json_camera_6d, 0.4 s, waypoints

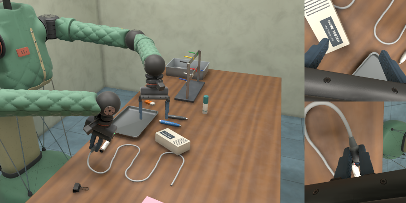R -221 174 1139, -32 80 50, -91 -41 8, 14. L 6 60 1224, -1 99 17, -100 0 -7, 95. Camera 1530, -1 -89 -45
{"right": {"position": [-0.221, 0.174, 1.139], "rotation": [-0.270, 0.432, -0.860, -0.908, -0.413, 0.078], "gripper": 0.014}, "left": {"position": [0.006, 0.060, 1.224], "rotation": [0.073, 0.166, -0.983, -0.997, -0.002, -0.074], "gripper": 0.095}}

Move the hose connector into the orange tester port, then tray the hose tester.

{"right": {"position": [-0.221, 0.175, 1.139], "rotation": [-0.270, 0.432, -0.860, -0.908, -0.413, 0.078], "gripper": 0.000}, "left": {"position": [0.092, 0.081, 1.188], "rotation": [0.408, 0.180, -0.895, -0.911, 0.145, -0.386], "gripper": 0.095}}
